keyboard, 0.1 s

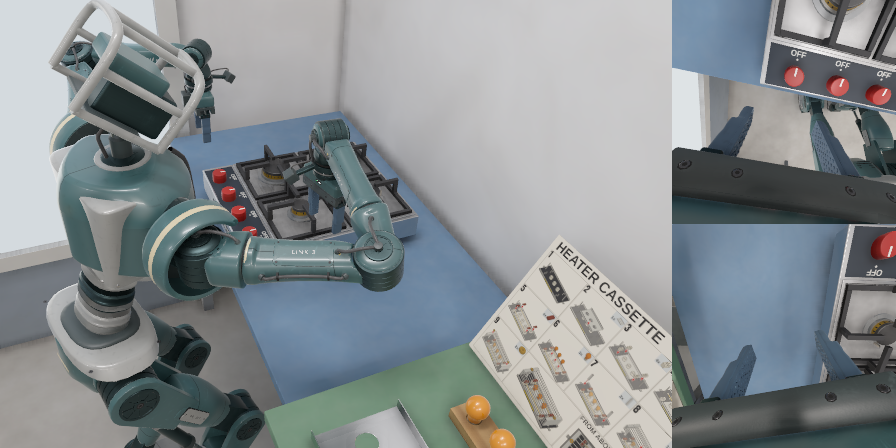R 22 825 1051, -1 100 0, -63 0 78, 70. L -303 826 1402, 0 100 -1, 39 -1 -92, 70. Base. Camera 1066, 3 62 78, 100 -6 0

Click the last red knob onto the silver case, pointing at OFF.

esc
